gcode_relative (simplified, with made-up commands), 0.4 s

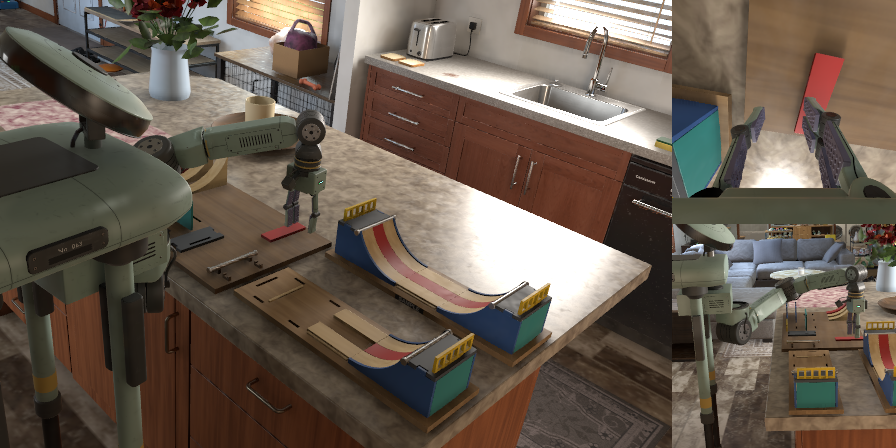R 727 6 61, 0 0 -100, -8 100 0, 49. Base. Camera -447 -928 837, 73 51 -46, 62 -78 10

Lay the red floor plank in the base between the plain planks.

G91 G1 X28.2 Y33.2 Z0.5 A0.1 B0.1 C-8.1 S49.1
